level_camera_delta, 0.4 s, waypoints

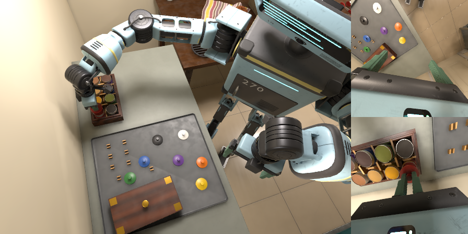R -294 826 457, 0 100 0, 28 0 -96, 14. L 251 590 152, -1 100 0, 86 1 -51, 110. Base. Camera 946, 7 89 45, 100 -8 0

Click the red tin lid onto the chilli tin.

R502521500500500501486 L500499500500500499500 B500500500
